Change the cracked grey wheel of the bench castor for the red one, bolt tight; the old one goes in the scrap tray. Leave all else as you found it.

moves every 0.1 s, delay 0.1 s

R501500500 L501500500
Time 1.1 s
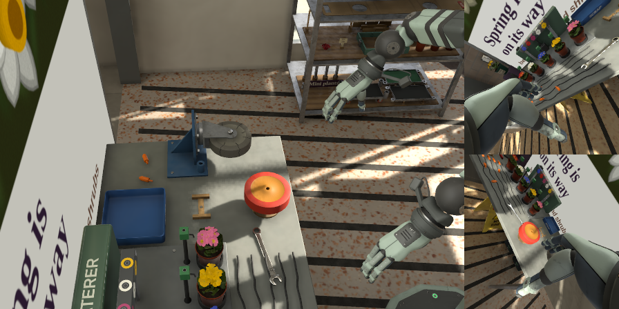C546 R579708490501600499410500457081t513490603i518589604m503590605r489590602e631627460 L583715386500600501591499542081t513510603i518411604m503411605r489410602e661637369

R501497500 L501497500
R502491500e500491500 L502491500e500491500
R502484499e499483500 L502484500e500483499
R502483499e499482500 L502483499e499482500
R501489500e499488500 L501490499e499489500
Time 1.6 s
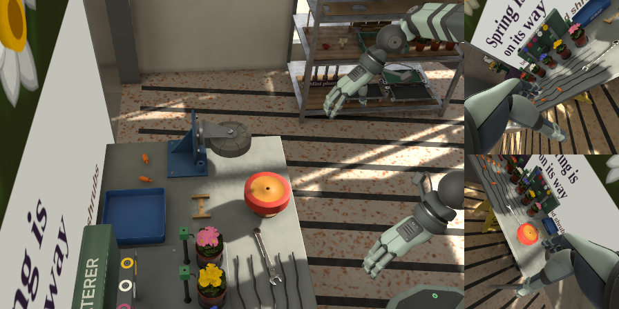C546 R579703490501600499410500457081t513490603i518589604m503590605r489590602e631624460 L583710386500600501591499542081t513510603i518411604m503411605r489410602e662633369

hold
R501500500 L501500500
hold
hold
L502499500
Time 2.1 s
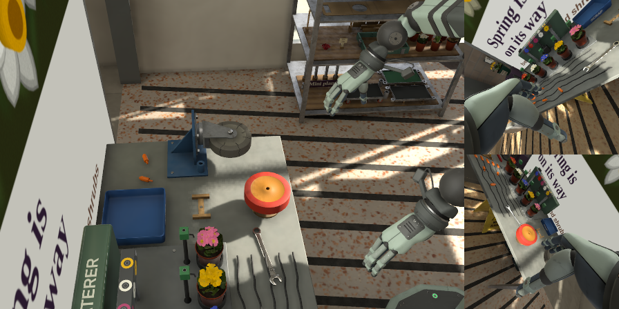C546 R579702490501600499410500457081t513490603i518589604m503590605r489590602e631621460 L583709386501600501591499542081t513510603i518411604m503411605r489410602e661631369

B503497497
B509491492
B517483485
B525475479
B531468473
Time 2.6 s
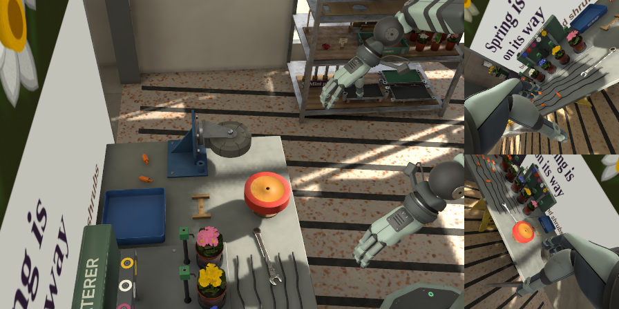C546 R575701496500600500408500460081t513490603i518589604m503590605r489590602e627621463 L576708392500600501592500540081t513510603i518411604m503411605r489410602e655630371

B536463469
B540458465
B543454462
B545452459
B547451458
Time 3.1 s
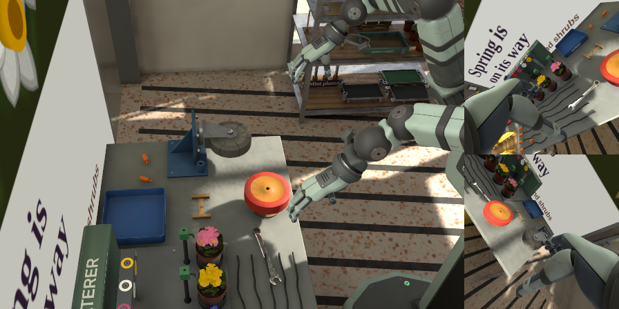C546 R557701523501600500404500472081t513490603i518589604m503590605r489590602e605621483 L545708420501600501596499528081t513510603i518411604m503411605r489410602e623630388

B547450458
B546451459
B543454461
B540458464
B536462468
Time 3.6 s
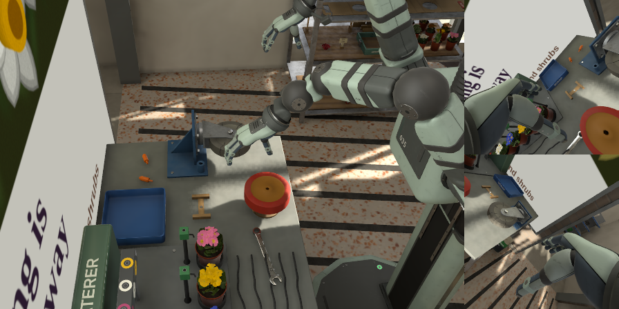C546 R541702556501600499401501485081t513490603i518589604m503590605r489590602e583621512 L515709455501600500599499514081t513510603i518411604m503411605r489410602e585630416

B531468472
B526474478
B519481484
B512489490
hold
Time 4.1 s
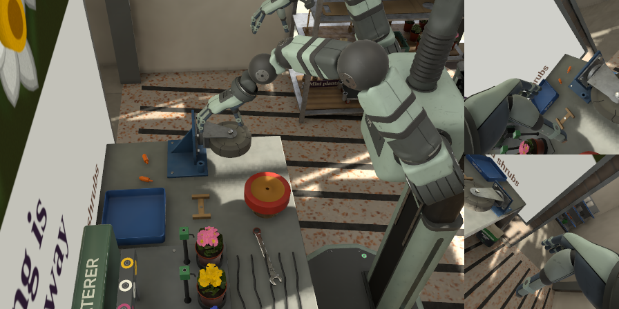C546 R533702580501600499400501495081t513490603i518589604m503590605r489590602e571621531 L497709483501600500600499504081t513510603i518411604m503411605r489410602e564630435

hold
hold
hold
hold
hold
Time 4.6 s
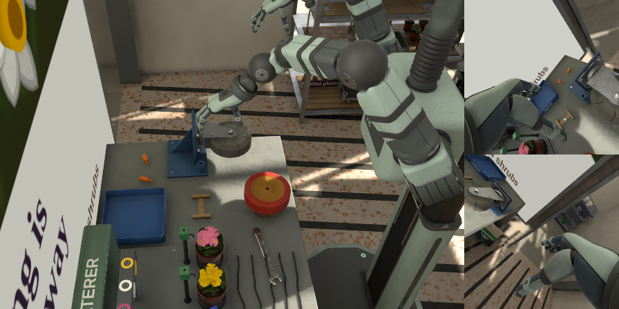C546 R534701580500600499400500496081t513490603i518589604m503590605r489590602e570621533 L498708483501600500600499504081t513510603i518411604m503411605r489410602e563630436

hold
hold
hold
Ri499500500m500493500r500498500
Ri497500500m500474495r500479500
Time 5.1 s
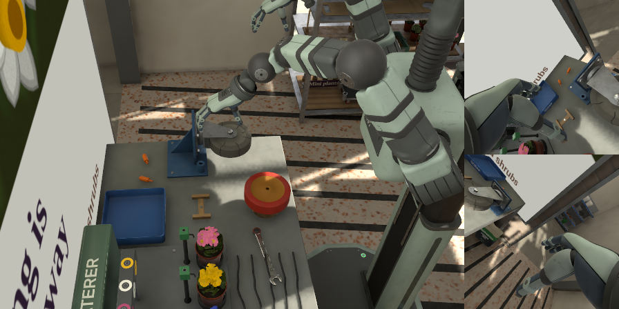C546 R534702580500600499400500496081t513490603i518589604m503589605r489590602e570621533 L497708483501600500600499504081t513510603i518411604m503411605r489410602e563630437

Ri496500500m501456478r501454487
Ri496500500m502458461r502451465
Rm501476464r502469455
Rm501492480r501491470
Rm500498493r501499487
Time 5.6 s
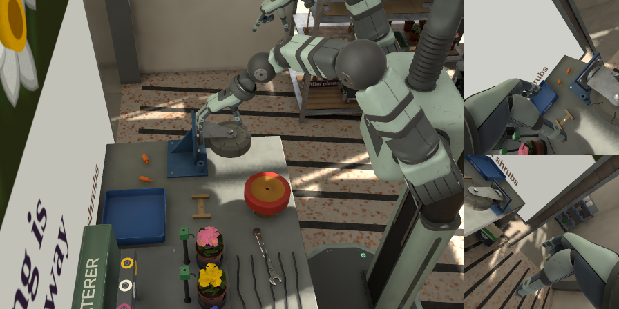C546 R534702580500600499400500496061t513490603i513589604m505538566r491534563e570621533 L497708483501600500600499504081t513510603i518411604m503411605r489410602e563630437

Rr500499496
Rm500500499
Li499500500m500507500r500502500
Rr500500499 Li497500500m500525495r500521501
Li496500500m501544478r501546487
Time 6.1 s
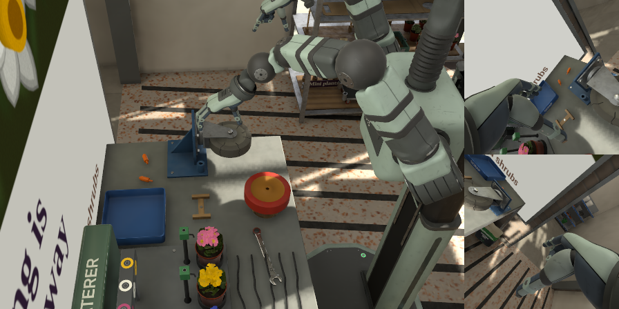C546 R533702580500600499400500496061t513489603i513589604m505537562r491533556e570621533 L497708483501600500600499504081t513510603i517411604m503415605r489412602e563630437

Li496500500m502542461r502549465
Lm501525465r502532455
Lm500508483
Lm500502494
Lm500500497r500500496
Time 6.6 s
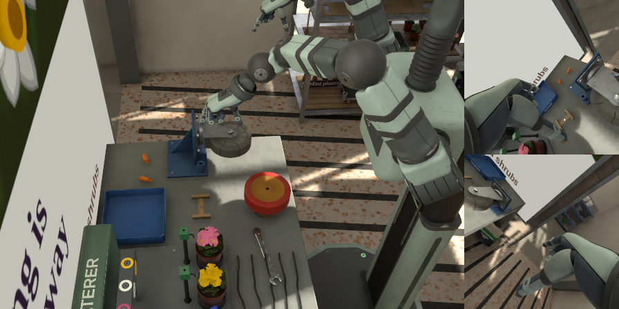C546 R533702580500600499400500496061t513489603i513589604m505537562r492533555e570621533 L497708483501600500600499504061t513511603i513411604m505463566r492467558e563630437

R501500499t500502501i500494502 L502500498500499500500t500498501i500506502
R499501497500499500500t500505501i500490501 L504501492500495500500t500495501i500510498
R498503495500498500500t500508501i500488501 L507503484500490500500t500492501i500512494
R497504493500497500500t500511501i500489500 L510504476500486500500t500490497i500510489
R497505492500496500500t500510501i500490500 L512505471500482500500t500490494i500509489
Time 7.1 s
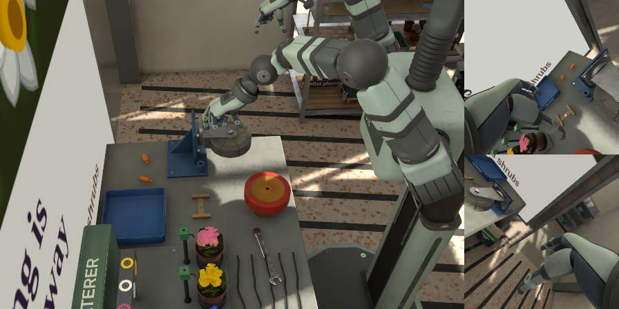C546 R533702579501600499400500494049t513495604i513577605m505537562r492533555e569621533 L499709479501600500599499514049t513505604i513425601m505463563r492466556e563630436

R496505491500495500500i500490500 L514505469500481500500i500509493
R496505491500496500500t500505499i500489500 L514505469500480501500i501509496
R496505492500496501500t500507499i500489500 L514505469500480501500t501502491i501509499
R496505492500496501500t500508500i500495500 L513505469500480500500t499500489i501505500
R495505492500496500500t500509500i500495500 L513505470500481500500t500495491i501505500
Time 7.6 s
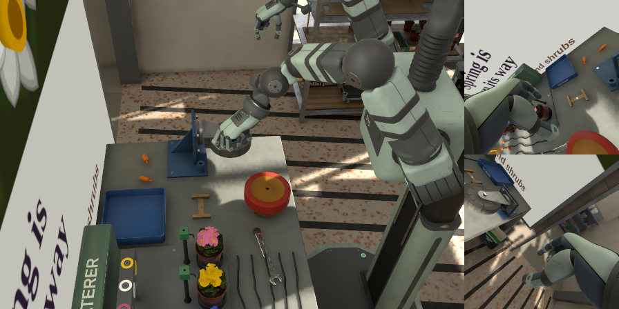C546 R530705576500600499401500487030t513507605i513562606m505537562r492533555e567622532 L505712464500600501589500545032t513495600i514438591m505463563r492466556e565628433

R495505491501496500500t500510500i500496500 L514506470499481500500t500491494
R496505491501495500500t500510500 L514506469499480500500t501490497i500502500
R496505491500495500500t500506499i501492498 L513506469500480500500t501490499
R496504492500496500500t501519495i503480493m500500498r500501498 L513506469500481500500t501496499
R496505492500496500500t499502500i499501500m501500500r500501500 L514505470500481500500
